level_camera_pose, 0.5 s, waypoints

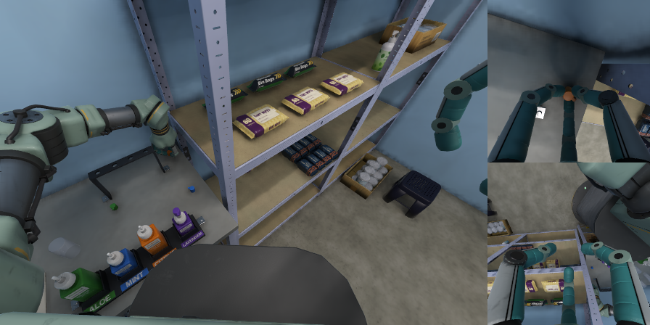R 227 131 117, 0 100 0, -100 0 -5, 45, tips 0 -31 147, 26 15 146, -26 15 146. L -305 569 546, -14 97 21, 12 -19 97, 12, tips 0 14 146, 13 -8 146, -12 -6 146. Base. Camera 1445, 0 76 65, 100 0 0
R557533279500600500400500495045t500500500i500500500m500500500 L424642386486597521512481597012t500500500i500500500m500500500 B500500500

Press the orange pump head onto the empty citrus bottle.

L423614382485597521512481597000t500482489i476514482m525513482
